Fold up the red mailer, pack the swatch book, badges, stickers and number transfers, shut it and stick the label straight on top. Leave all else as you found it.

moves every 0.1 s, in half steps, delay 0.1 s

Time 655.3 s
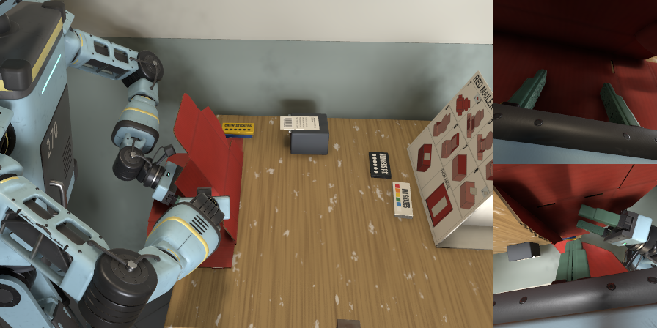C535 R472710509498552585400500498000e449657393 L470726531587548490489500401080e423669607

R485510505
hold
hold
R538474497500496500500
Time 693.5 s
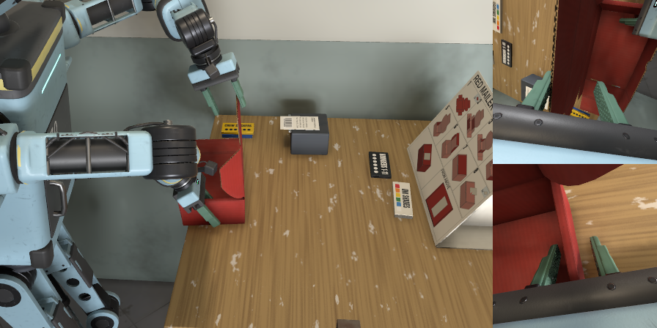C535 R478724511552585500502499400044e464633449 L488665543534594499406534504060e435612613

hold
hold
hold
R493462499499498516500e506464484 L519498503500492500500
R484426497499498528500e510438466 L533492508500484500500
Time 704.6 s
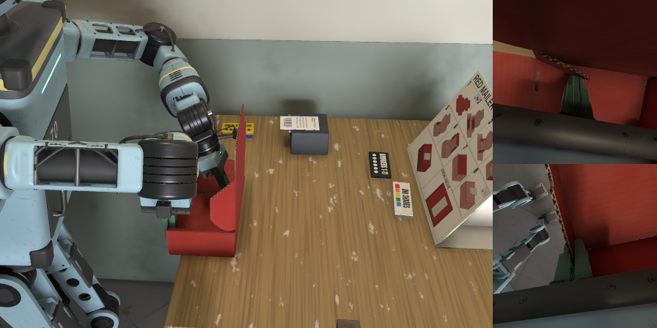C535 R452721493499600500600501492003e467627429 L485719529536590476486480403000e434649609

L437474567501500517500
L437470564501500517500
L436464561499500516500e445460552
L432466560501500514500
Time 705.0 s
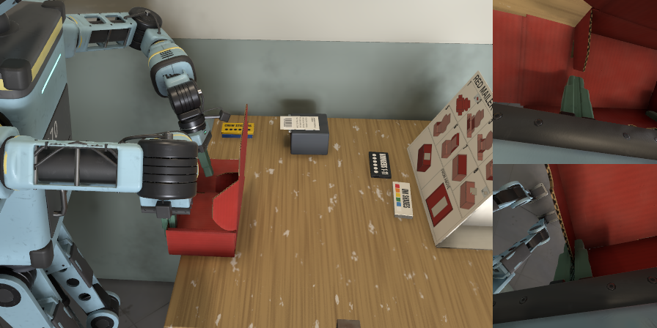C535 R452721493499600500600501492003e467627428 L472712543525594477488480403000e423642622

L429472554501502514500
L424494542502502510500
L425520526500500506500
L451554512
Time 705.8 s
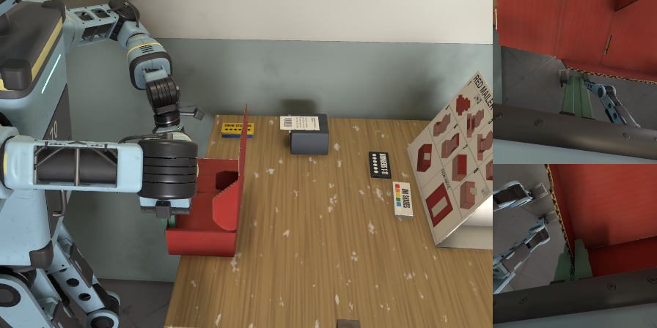C535 R451721493499600500600501492003e467627428 L453720556515596477490479403000e408640632

L572498460
L557498441
L539498427501500499500
L510498420
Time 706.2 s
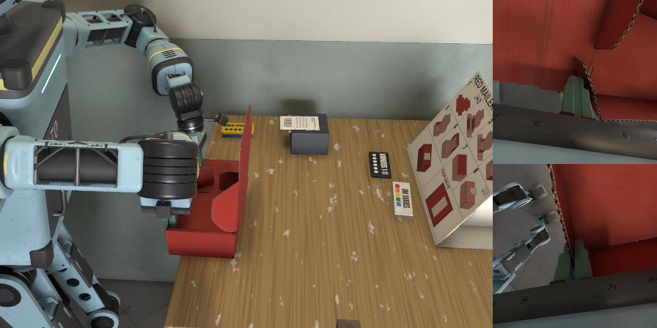C535 R452721493499600500600501491003e467627428 L468720548515596477490479403000e421643623

L483500420e542516457
L457500431e528514466
L445500447e515516478
L462500471
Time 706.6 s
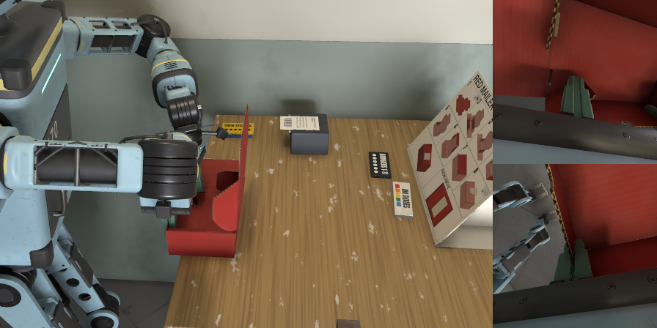C535 R452721493499600500600501492003e467626428 L466719531515596478490479403000e431646614

L491500495
L531488520
L563472541
L566456552
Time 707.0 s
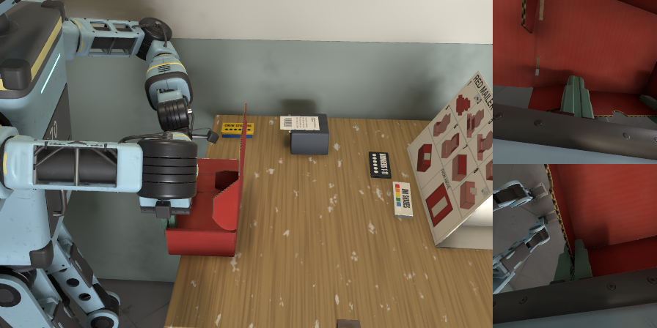C535 R451721493499600500600501493003e467626429 L463718529515596478490479403000e431647613

L552450558497500500500
L532454569491502498500
L511462577484504497500
L493472582476504494500e411476568
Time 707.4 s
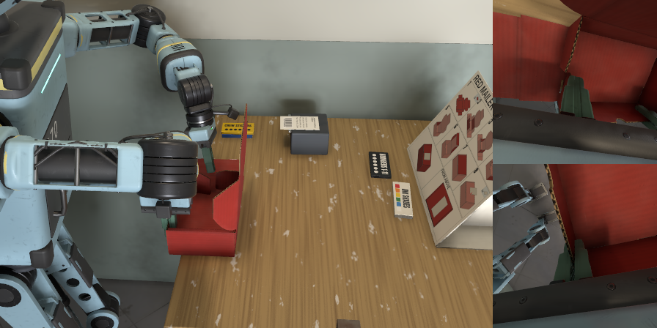C535 R452721493499600500600501493003e467626429 L475708542516595475489476403000e426639620

L479484583471506493500
L471502582476506491500
L470518581478506488500
L468530579481506485500
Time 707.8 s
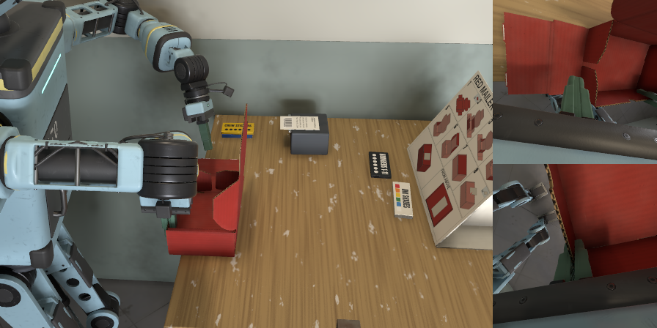C535 R452721493499600500600501492003e467627429 L471705561520588457484460410000e405636634

L470538578484506485500
L468540577485506484500
L471538571487504485500
L482522543492504490500
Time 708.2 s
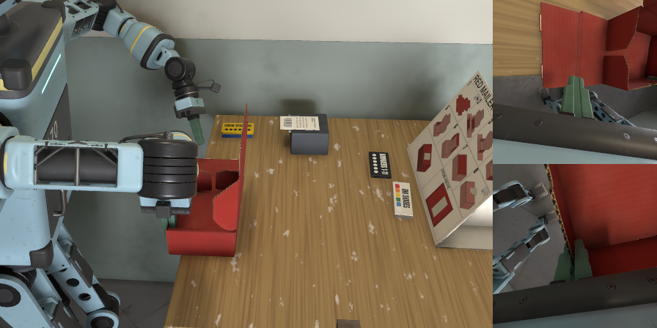C535 R452721493499600500600501492003e467627429 L464712578527579445475450417000e387635639

L495506514
hold
L501500499500500500500
hold
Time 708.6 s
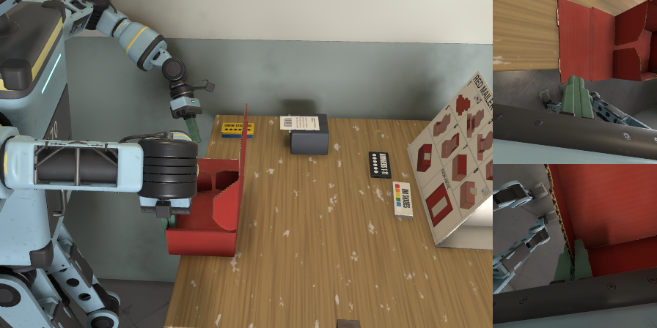C535 R452721493499600500600501492003e467627429 L462715584530576442471449419000e384634640

L499506501
L495532517497502500500
L492560533494504497500
L494576524496502496500
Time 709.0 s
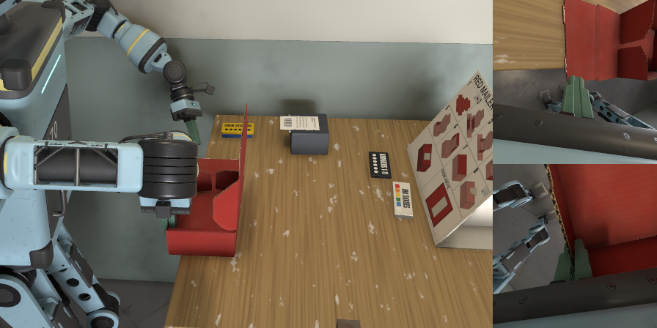C535 R452721493499600500600501493003e467627429 L462720587530575440471448420000e384635640

L497578506497502497500
L500560470494502497500
L500534446492504500500e528528487
L499502456486506506500e524514492
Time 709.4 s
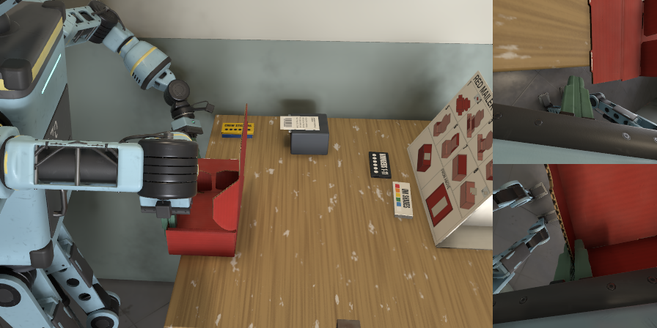C535 R452721493499600500600501492003e467627429 L461735584530571436468445423000e388644637

L502474480481508512500
L502454491478510518500
L511442491480510519500
L532452489484508515500
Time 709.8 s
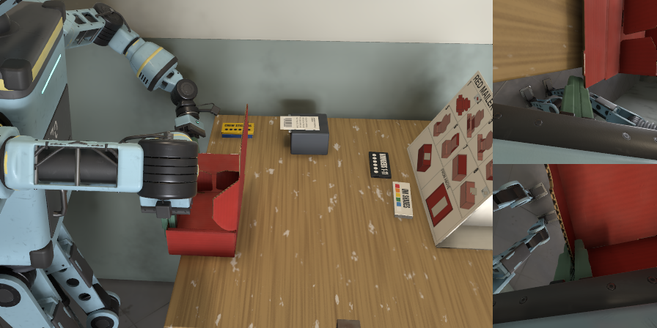C535 R452721493499600500600501492003e467627429 L462728580518564425470431434000e392645636

L553468486486504512500
L564476486488504511500
L563474484488504511500
L551468476488504511500
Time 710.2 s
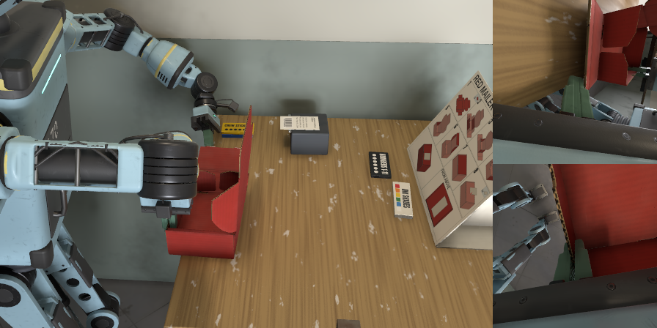C535 R452721493499600500600501491003e467627428 L473721577509557418474422443000e401648633

L535460470489502509530
L521454459493500507500
L506452449499500507540
L500458438505500507540
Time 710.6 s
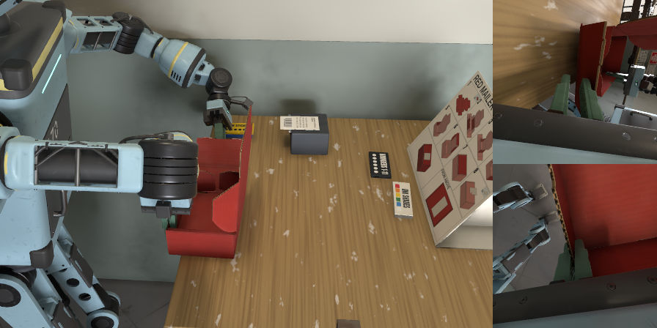C535 R452721493499600500600501491003e467627428 L480711569504552414479417449023e409649629

L498470434512498505500
L496478427517496502500e516472501
L495484425520496499500e521470498
L495494425521496492500e524476492
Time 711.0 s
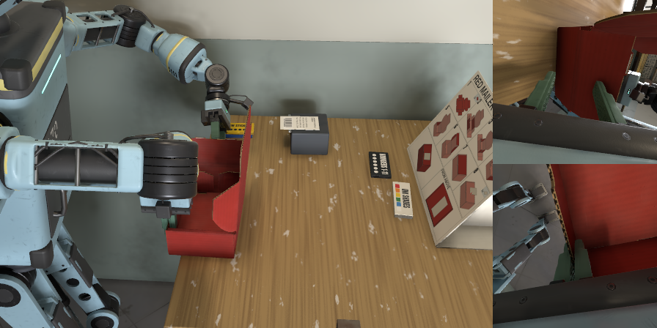C535 R452721493499600500600501491003e467627429 L479705554504560420482422440056e411644629

L497504429522496485500e526478489
L497514443525494482500
L499522459527492482500
L500522473527490482500
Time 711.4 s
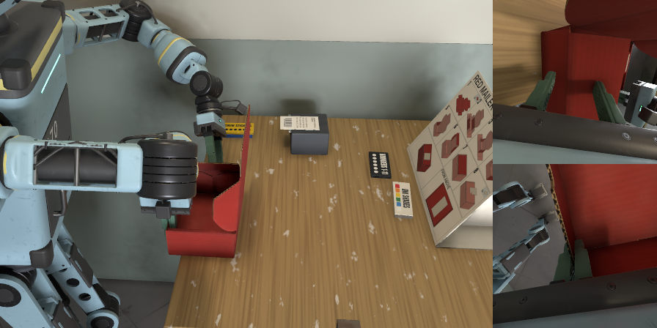C535 R452721493500600500600500492003e467626428 L478706540515573433477436426056e417638627

L499522483526490486500e536464481
L500516492518494492500e528474484
L501508499508498497500
hold
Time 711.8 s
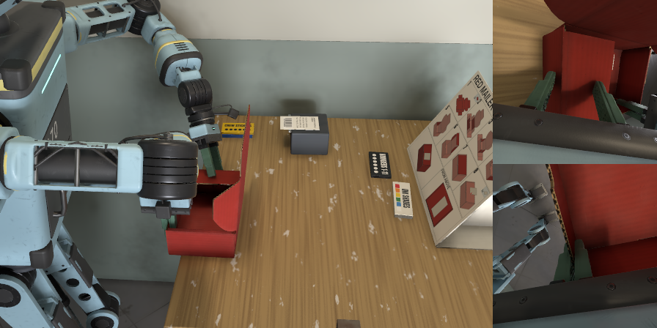C535 R452721493499600500600501492003e467627428 L478710537525580445476450417056e424632624

hold
R501500499500498500515 L500508503514494499500
R503500500500498500506 L499512504528490496500
R506500500 L499512504534488496500
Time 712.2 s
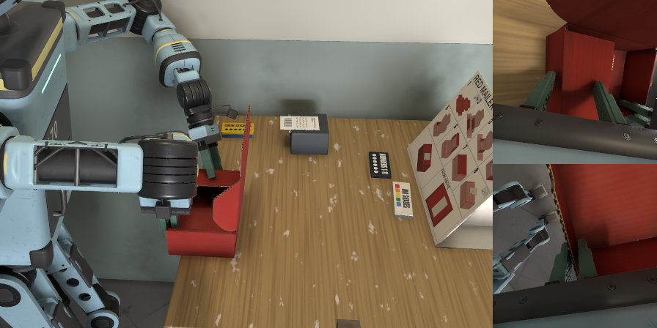C535 R452721493500600500600500492017e467627428 L478710537527583452478457413056e425632623

R506500500 L499510504531488496500
L500506503520492496500
R503500500
hold
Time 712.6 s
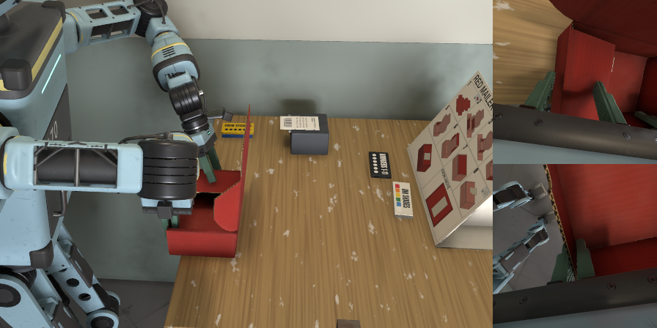C535 R452721493499600500600501492007e467627428 L478712537532590469483474405056e430632619

hold
hold
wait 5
L499508499510496495500
L499512499519492493500
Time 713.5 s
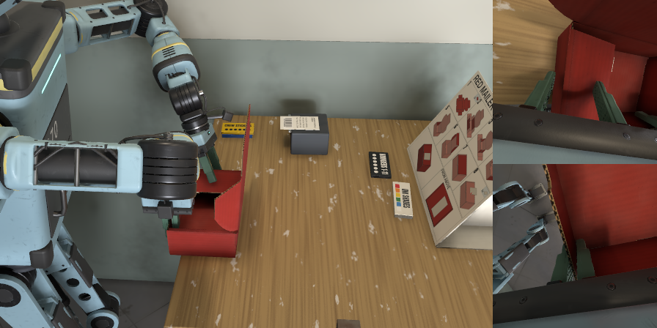C535 R453721493500600500600500492007e467626428 L478712537532590469483473405056e430632619

L496512496522490490500
L496510496522490490500
L496512496522490490500e531506463
L497512497522492490496e531508463
